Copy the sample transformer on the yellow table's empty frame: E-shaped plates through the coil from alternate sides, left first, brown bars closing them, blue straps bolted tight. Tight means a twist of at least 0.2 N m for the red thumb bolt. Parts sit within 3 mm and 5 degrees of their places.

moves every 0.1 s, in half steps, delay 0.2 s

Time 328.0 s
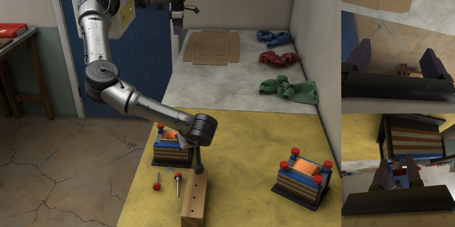C533 R505676476476574563406499465031e445615475 L504658703500600500487500401094e449627762

R506470484494488496500
R502478490490480492500
R497488499483468486500
R495494502478456481500
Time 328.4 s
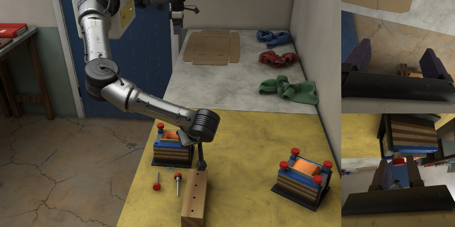C533 R506671473474576560408500460036e445613474 L504658703500600500487500401094e449627762

R494496505472446477500
R494496507471440474500
R496496506473438469500
R497496508476436467500
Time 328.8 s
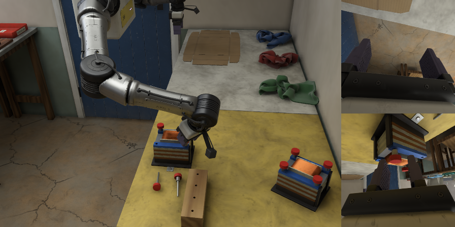C533 R506669473470588536427503432036e441608472 L504658703500600500487500401094e449627762

R497498508480438465500
R500500509484440464500
R500500509487448466500
R500500511492458473500
